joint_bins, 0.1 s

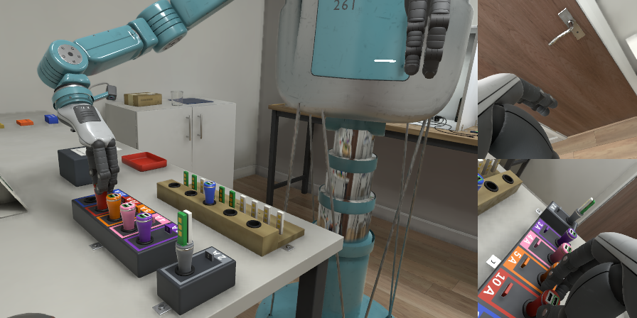R joints 39 46 -38 58 96 -62 -78, 495 -369 87, 0 2 -100, 46 89 2, 14, tips 15 31 124, 25 58 125, 6 60 125. L joints 72 31 -72 121 39 -98 77, 463 92 310, 0 0 -100, -100 0 0, 96, tips 15 12 123, 21 -106 124, 4 -106 125. Torso joints 360. Base. Camera 947 70 313, -89 -36 -28, -39 92 4

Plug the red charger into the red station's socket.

128 126 128 125 128 128 126 0 128 130 126 128 127 127 128 127 127 128 128 128 128 128 128 128 255 128 128 128 128 128 128 128 128 128 128 128 128 128
